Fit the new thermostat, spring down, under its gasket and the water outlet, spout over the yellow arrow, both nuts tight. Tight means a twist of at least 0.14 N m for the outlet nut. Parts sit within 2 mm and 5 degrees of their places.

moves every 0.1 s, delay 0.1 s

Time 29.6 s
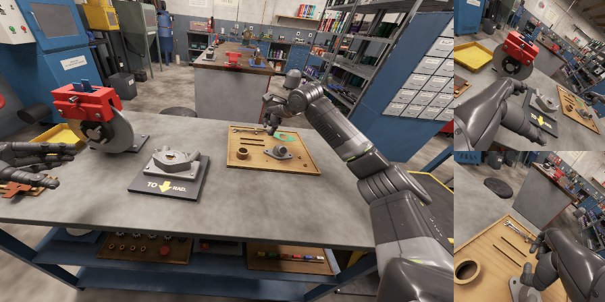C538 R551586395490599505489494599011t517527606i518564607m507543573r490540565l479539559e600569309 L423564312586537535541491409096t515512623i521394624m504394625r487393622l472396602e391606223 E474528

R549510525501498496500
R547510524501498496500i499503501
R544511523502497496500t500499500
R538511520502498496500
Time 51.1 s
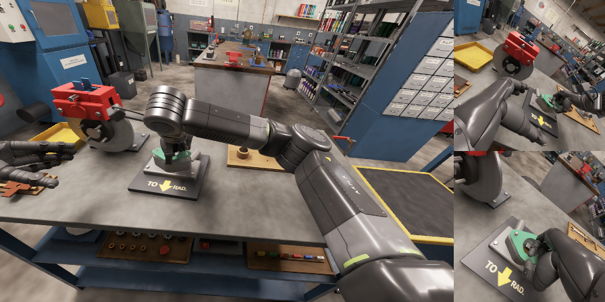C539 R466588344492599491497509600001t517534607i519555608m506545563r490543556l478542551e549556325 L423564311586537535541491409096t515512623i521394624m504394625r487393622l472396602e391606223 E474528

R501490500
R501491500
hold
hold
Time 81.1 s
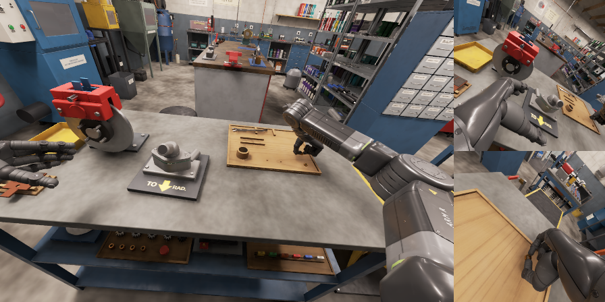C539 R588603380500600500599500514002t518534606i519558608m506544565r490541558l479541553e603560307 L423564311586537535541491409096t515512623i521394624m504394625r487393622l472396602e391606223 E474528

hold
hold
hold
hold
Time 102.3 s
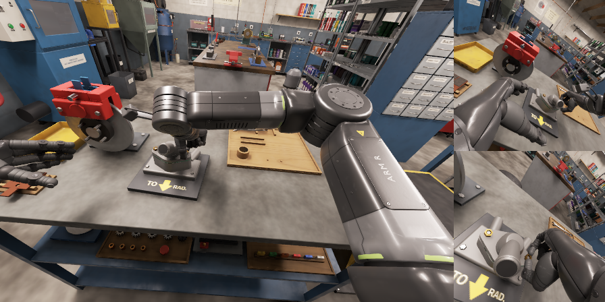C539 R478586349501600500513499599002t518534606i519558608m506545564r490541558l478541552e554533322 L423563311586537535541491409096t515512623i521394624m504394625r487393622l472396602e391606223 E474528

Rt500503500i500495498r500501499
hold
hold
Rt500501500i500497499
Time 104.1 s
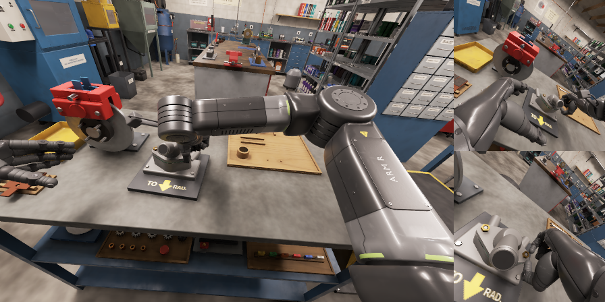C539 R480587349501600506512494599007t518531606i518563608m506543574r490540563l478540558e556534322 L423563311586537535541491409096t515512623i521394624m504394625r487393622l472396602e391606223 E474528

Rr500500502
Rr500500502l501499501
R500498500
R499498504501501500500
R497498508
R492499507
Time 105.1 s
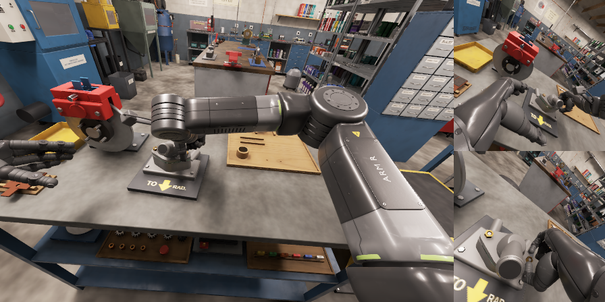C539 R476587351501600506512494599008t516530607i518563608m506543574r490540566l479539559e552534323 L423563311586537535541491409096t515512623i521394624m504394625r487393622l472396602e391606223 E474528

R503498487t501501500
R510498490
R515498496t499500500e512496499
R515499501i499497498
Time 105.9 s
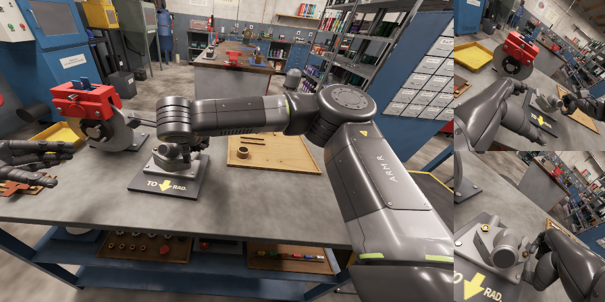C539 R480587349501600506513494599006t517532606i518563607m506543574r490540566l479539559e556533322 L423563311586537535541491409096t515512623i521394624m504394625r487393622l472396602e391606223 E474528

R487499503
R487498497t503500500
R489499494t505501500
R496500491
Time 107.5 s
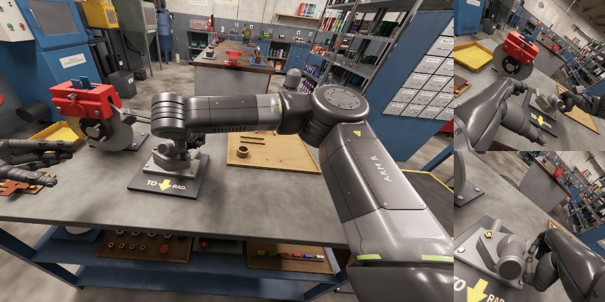C539 R476587351501600506512494599008t516530608i518562608m506543574r490540566l479539559e552534322 L423563311586537535541491409096t515512623i521394624m504394625r487393622l472396602e391606223 E474528

R503499488
R510498490
R515498495t499500500
R516499501
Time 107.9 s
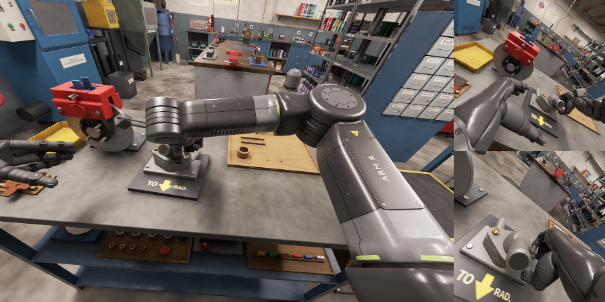C539 R477587347501600507513493599008t518532606i518566609m506543574r490540566l479539559e554533322 L423564311586537535541491409096t515512623i521394624m504394625r487393622l472396602e391606223 E474528

R512499505i500496498
R505499510i501497498
R498500511i500499499
R492500508
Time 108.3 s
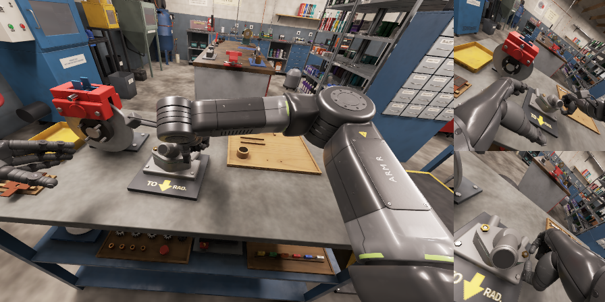C539 R480587349501600506513494599007t517531606i518562608m506543574r490540566l479539559e556534322 L423563311586537535541491409096t515512623i521394624m504394625r487393622l472396602e391606223 E474528

R487499503i500500501
R487498498t502501500
R489499494t504501499
R496499491t504502499e494497499
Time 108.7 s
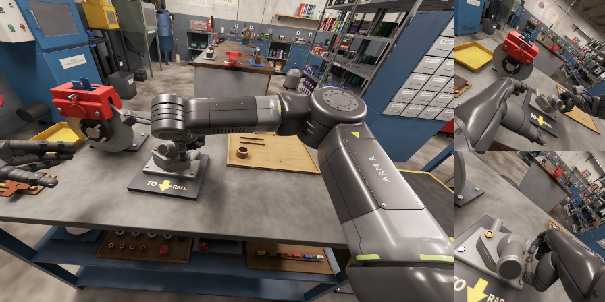C539 R475587351501600506512494599008t516530607i518562608m506543574r490540566l479539559e551535323 L423564311586537535541491409096t515512623i521394624m504394625r487393622l472396602e391606223 E474528

R503499488t501501499e501496499
R511498490e507496499
R515498494t499500500
R517499500
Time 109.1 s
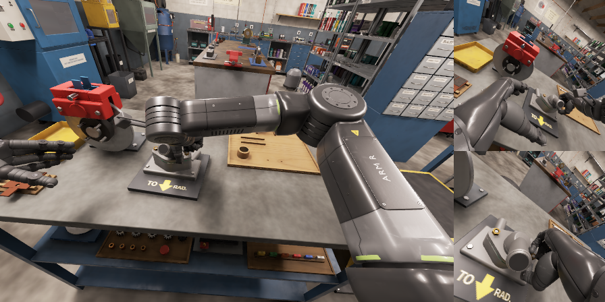C539 R476587347501600507512493599008t518532606i518565609m506543574r490540566l479539559e552533322 L423563311586537535541491409096t515512623i521394624m504394625r487393622l472396602e391606223 E474528

R512499505i500496497
R505499510i500496498
R498500512i500499499
R491500508
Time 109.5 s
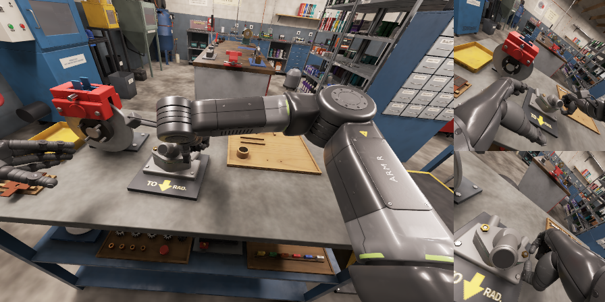C539 R480587349501600506513494599006t518531606i518562607m506543574r490540566l479539559e556534322 L423563311586537535541491409096t515512623i521394624m504394625r487393622l472396602e391606223 E474528

R487499503i500501501
R487498497
R490499494t504502499
R497499491
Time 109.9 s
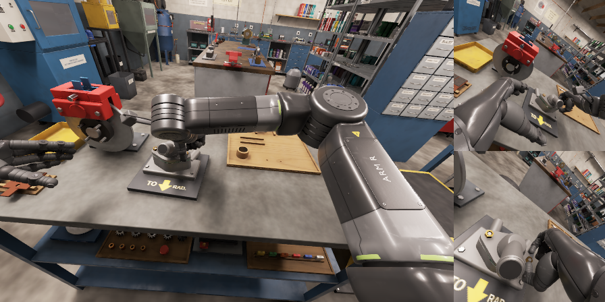C539 R476587351501600506512494599008t516530607i518563608m506543574r490540566l479539559e552534323 L423563311586537535541491409096t515512623i521394624m504394625r487393622l472396602e391606223 E474528

R503499488
R510498490t499500500
R514498495
R516499501i500497498
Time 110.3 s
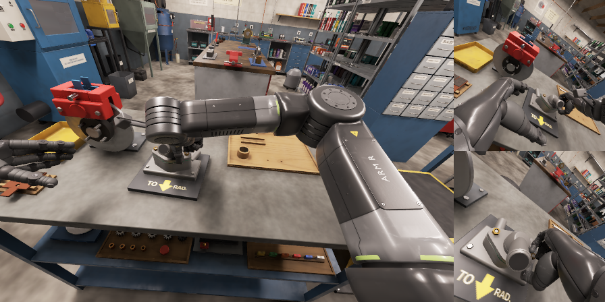C539 R476587347501600507512493599008t518532606i518566609m506543574r490540566l479539559e552534322 L423563311586537535541491409096t515512623i521394624m504394625r487393622l472396602e391606223 E474528

R512499505i500495498e508497499
R505499509i500496498e503497499
R499499511i500499500e498500500
R491499508
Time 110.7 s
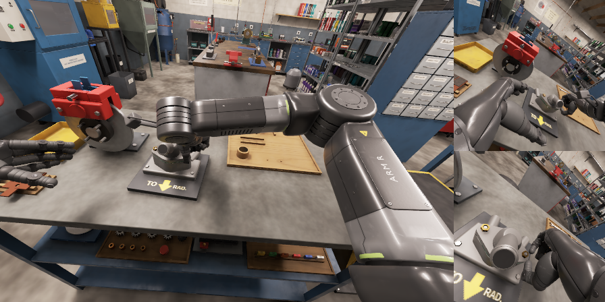C539 R480587349501600506513494599006t517532606i518562607m506543574r490540566l479539559e556533322 L423563311586537535541491409096t515512623i521394624m504394625r487393622l472396602e391606223 E474528

R487499504
R487499498
R490499494t504502499
R497500490t503502498
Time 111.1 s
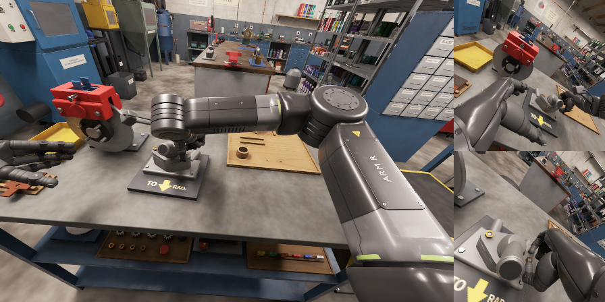C539 R476587351501600506512494599008t516530607i518562608m506543574r490540566l479539559e552534323 L423564311586537535541491409096t515512623i521394624m504394625r487393622l472396602e391606223 E474528

R503499488t501501499
R510498490
R515498495t499499501
R517499501
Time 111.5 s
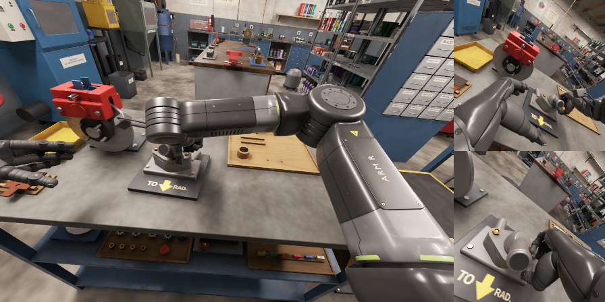C539 R476587347501600507512493599007t518532606i518565609m506543574r490540566l479539559e552534322 L423564311586537535541491409096t515512623i521394624m504394625r487393622l472396602e392606223 E474528

R513499504
R506499505i500496498
Ri500499500
hold
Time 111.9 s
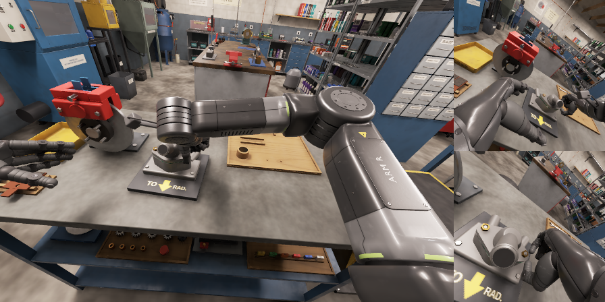C539 R480587349501600506513494599007t517531607i518562608m506543574r490540566l479539559e556534322 L423563311586537535541491409096t515512623i521394624m504394625r487393622l472396602e391606223 E474528

R501499499i500501500
hold
R501499502
R498499507
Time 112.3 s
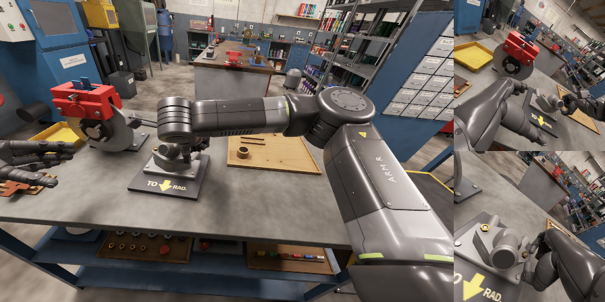C539 R480588349501600506513494599007t517531607i518563608m506543574r490540566l479539559e556534322 L423564311586537535541491409096t515512623i521394624m504394625r487393622l472396602e391606223 E474528

R494499508
R489499505
R487499500t501501499
R487499496e488497499
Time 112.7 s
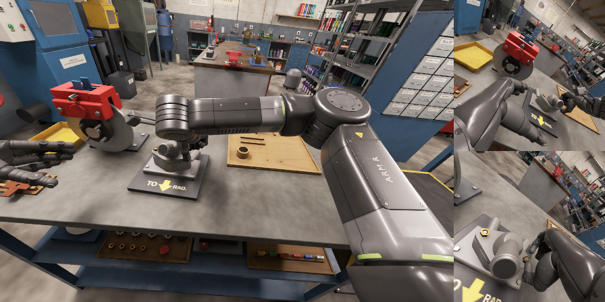C539 R477588351501600506512494599008t514530608i518563607m506543574r490540566l479539559e552535323 L423563311586537535541491409096t515512623i521394624m504394625r487393622l472396602e391606223 E474528

R492499493t504502498
R500499489
R507498488t501500500
R513498492t499500500
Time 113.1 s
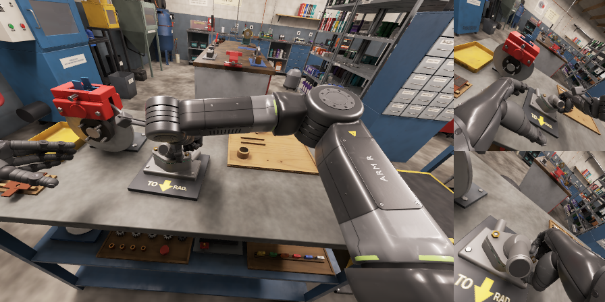C539 R475588348501600506513494599007t519531606i518563607m506543574r490540566l479539559e551534322 L423564311586537535541491409096t515512623i521394624m504394625r487393622l472396602e391606223 E474528

R516499498500500500500
R515499503i500495499
R508499508
R501500511
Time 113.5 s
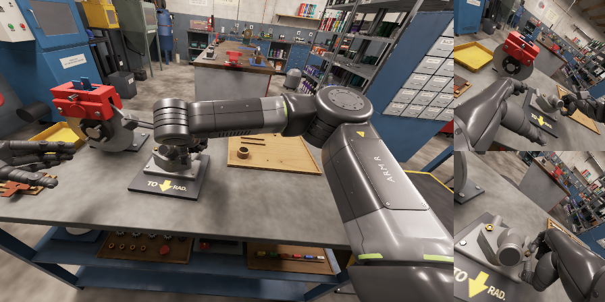C539 R479588348501600507512493599007t517531606i518564608m506543574r490540566l479539559e555534322 L423564311586537535541491409096t515512623i521394624m504394625r487393622l472396602e391606223 E474528

R495500510i500500499
R489499506i500501500
R487499501t502502500
R487500496t505502499
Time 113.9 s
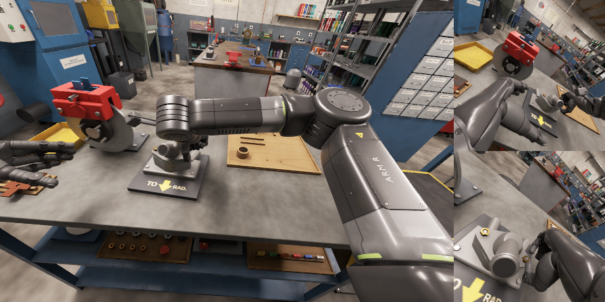C538 R477588351501600506512494599008t513530607i518563608m506543574r490540566l479539559e552535323 L423564311586537535541491409096t515512623i521394624m504394625r487393622l472396602e391606223 E474528

R492500492t505502499e490497499
R499499489t503502499e498496499
R507498488t501501500e504496499
R513498492
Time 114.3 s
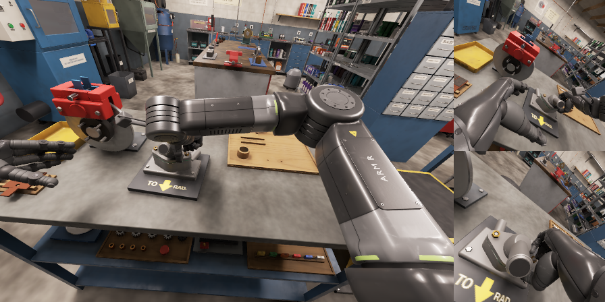C539 R475588348501600506512494599006t519532606i518563608m506543574r490540566l479539559e551534322 L423564311586537535541491409096t515512623i521394624m504394625r487393622l472396602e391606223 E474528

R516499498t499499500
R515499504i500495498
R508499508i500495498
R501499511t499500500
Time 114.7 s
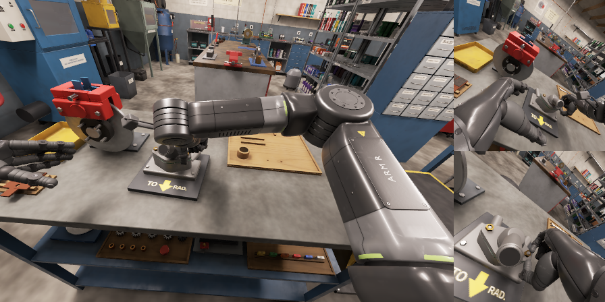C539 R479588348501600506512493599007t519532606i518564608m506543574r490540566l479539559e555533322 L423563311586537535541491409096t515512623i521394624m504394625r487393622l472396602e391606223 E474528

R495500510i500499500
R489499506i500501500
R487499501
R487500497t505502499i500501500
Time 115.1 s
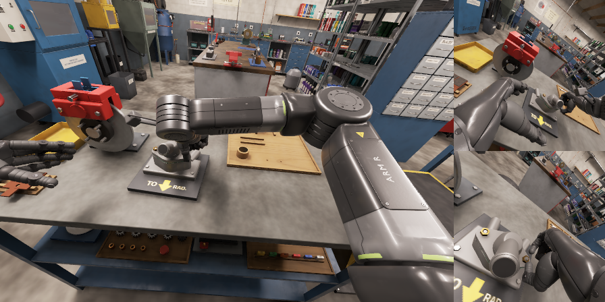C539 R478588351501600506512494599008t513530607i518562607m506543574r490540566l479539559e554534323 L423563311586537535541491409096t515512623i521394624m504394625r487393622l472396602e391606223 E474528

R492500493
R500499489t503502499
R507498488t501500500
R513498491
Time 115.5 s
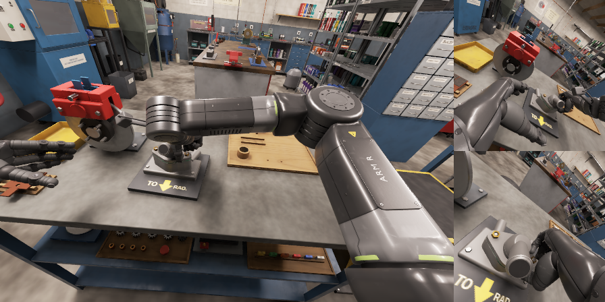C539 R475588349501600506512494599006t518532606i518563607m506543574r490540566l479539559e551534322 L423564311586537535541491409096t515512623i521394624m504394625r487393622l472396602e391606223 E474528

R516499498t499499500
R514499503i500496499e510497499
R508499508i500496499e505497499
R501498511
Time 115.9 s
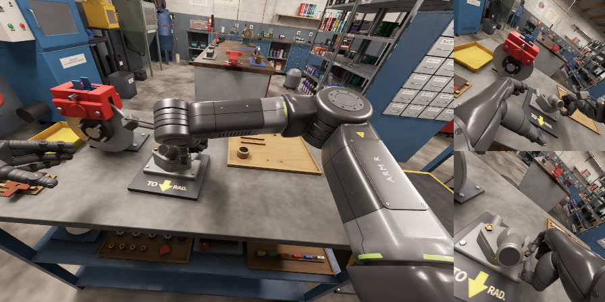C539 R479588348501600506512494599007t518531606i518564608m506543574r490540566l479539559e555534322 L423564311586537535541491409096t515512623i521394624m504394625r487393622l472396602e391606223 E474528

R495500510t499500500
R489499506i500500501
R487499501i500501500
R487500497t505502499
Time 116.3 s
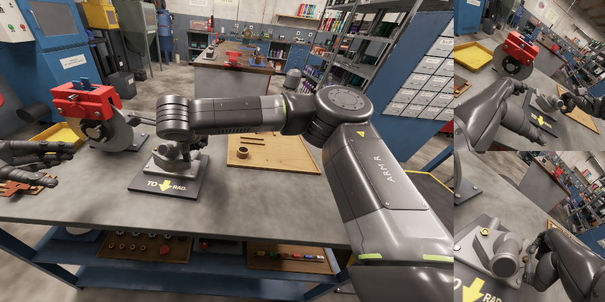C539 R478588351501600506512494599008t514530607i518562608m506543574r490540566l479539559e554534323 L423564311586537535541491409096t515512623i521394624m504394625r487393622l472396602e391606223 E474528

R493500492
R500499488t503502499
R507498488t501501500
R512498492t499500500
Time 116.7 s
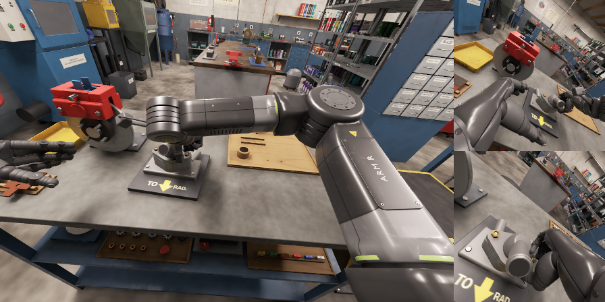C539 R475588348501600506512494599007t518532606i518563608m506543574r490540566l479539559e551534322 L423564311586537535541491409096t515512623i521394624m504394625r487393622l472396602e391606223 E474528

R516499498i500498499
R515499503i500495499
R508499508i500495499
R501500512i500498500
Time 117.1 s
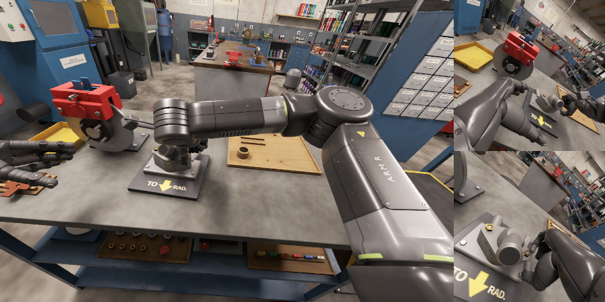C539 R479588348501600507512493599007t518532606i518564608m506543574r490540566l479539559e555534322 L423564311586537535541491409096t515512623i521394624m504394625r487393622l472396602e391606223 E474528

R495500510
R489499506i500501500
R486498501t502501500
R487499496t505501499
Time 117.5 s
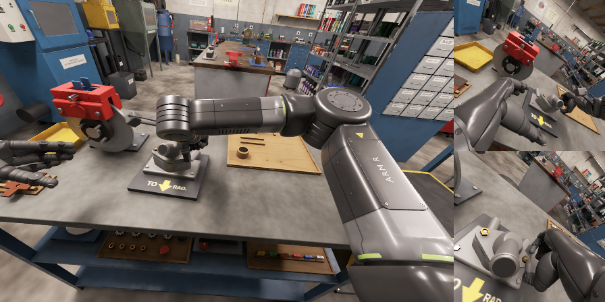C539 R478588351501600506512494599008t513530607i518562608m506543574r490540566l479539559e554535323 L423564311586537535541491409096t515512623i521394624m504394625r487393622l472396602e391606223 E474528

R492500492t505502498
R499500489e497496499
R507498488t500501500
R513498492
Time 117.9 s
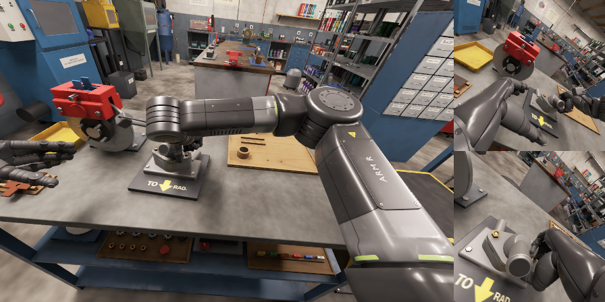C539 R475588348501600506512494599006t519532606i518563608m506543574r490540566l479539559e552533322 L423563311586537535541491409096t515512623i521394624m504394625r487393622l472396602e391606223 E474528

R516499498t499500501
R515499503i500495498
R508499508
R501500512
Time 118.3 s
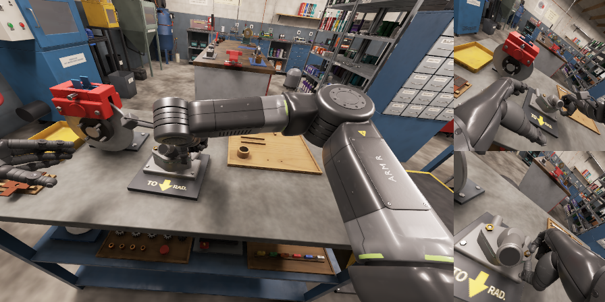C539 R479587347501600507512493599007t518532607i518564608m506543574r490540566l479539559e555533322 L423563311586537535541491409096t515512623i521394624m504394625r487393622l472396602e391606223 E474528

R495500510i500500501
R489499506
R487499500t502502499
R487500496t505502498
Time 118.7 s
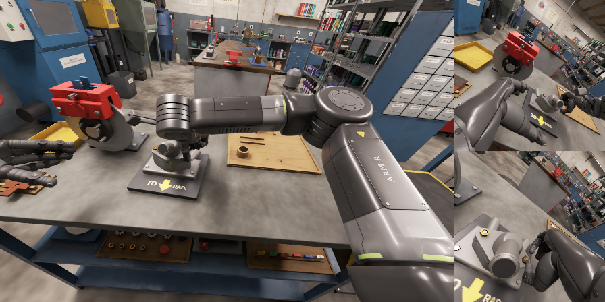C539 R478587351501600506512494599009t513529608i518563608m506543574r490540566l479539559e554534322 L423563311586537535541491409096t515512623i521394624m504394625r487393622l472396602e391606223 E474528

R492500492t505503497i500500499
R499499489t503502498
R507498488t502501500
R513497492t500500501e510496499
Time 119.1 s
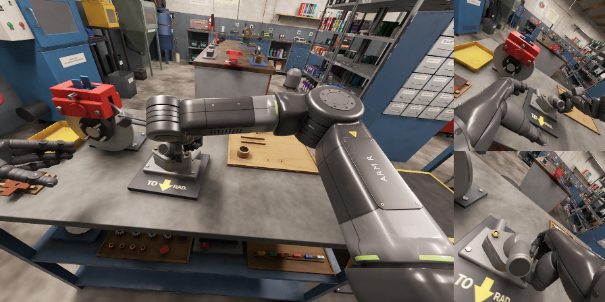C539 R475588348501600506512494599006t518532605i518563608m506543574r490540566l479539559e551534322 L423563311586537535540491409096t515512623i521394624m504394625r487393622l472396602e391606223 E474528

R515499498t499499501
R513499503i500496499
R509501505t499499500i501496499
Ri500498500
